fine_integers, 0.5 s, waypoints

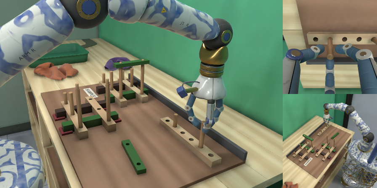R 652 -74 109, 0 0 -100, 50 87 0, 25, tips 0 -21 147, 18 11 146, -18 10 147. Base. Camera 195 -541 472, 44 81 -40, 88 -47 2
65152,-7394,10938,-8072,-30344,21,2529,0,-2053,14679,1762,1055,14634,-1804,1048,14664,0,0,0

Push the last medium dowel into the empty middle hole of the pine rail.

65155,-7387,10964,-8070,-30349,18,1109,0,-1225,14682,1162,648,14642,-1101,660,14674,17,6,5
